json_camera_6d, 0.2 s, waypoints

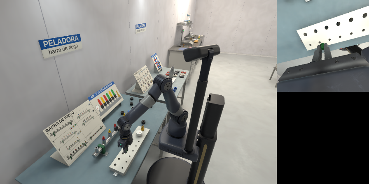R -83 387 998, 0 89 46, 43 -42 80, 12. Base. Camera 925, -1 -88 -47
{"arm": {"position": [-0.083, 0.387, 0.998], "rotation": [-0.904, -0.198, 0.379, 0.428, -0.418, 0.801], "gripper": 0.012}, "base": [0.000, 0.000, 0.000]}

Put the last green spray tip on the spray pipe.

{"arm": {"position": [-0.084, 0.345, 1.032], "rotation": [-0.904, -0.196, 0.381, 0.429, -0.423, 0.798], "gripper": 0.008}, "base": [0.000, 0.000, 0.000]}
